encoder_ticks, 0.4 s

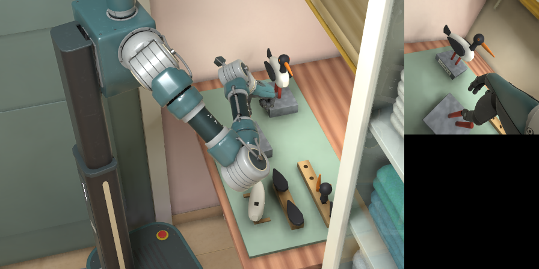R joints 28 48 -56 132 18 -83 63, 415 -94 949, -1 2 -100, 100 9 -1, 44, tips 15 17 124, 24 76 125, 6 76 125, -10 40 66, -22 39 59. Torso joints 804. Base. Camera -392 -1345 2290, 31 64 -70, 88 -47 -3
2365,2596,1406,3555,2250,1107,2759,44,15,17,124,24,76,125,6,76,125,-10,40,66,-22,39,59,804,0,0,2048

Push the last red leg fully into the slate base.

2351,2602,1384,3535,2221,1141,2771,44,15,17,125,24,76,125,6,76,125,-10,40,65,-21,39,59,804,0,0,2048
